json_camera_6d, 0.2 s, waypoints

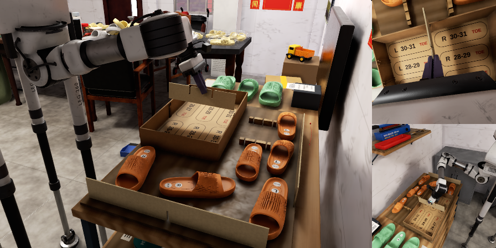R 64 -122 1035, 43 87 25, -37 42 -83, 2. Base. Camera 513, 0 -89 -46
{"arm": {"position": [0.064, -0.122, 1.035], "rotation": [0.824, -0.262, -0.502, -0.372, 0.417, -0.829], "gripper": 0.002}, "base": [0.000, 0.000, 0.000]}

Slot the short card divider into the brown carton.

{"arm": {"position": [0.064, -0.116, 1.038], "rotation": [0.824, -0.263, -0.501, -0.372, 0.417, -0.830], "gripper": 0.000}, "base": [0.000, 0.000, 0.000]}
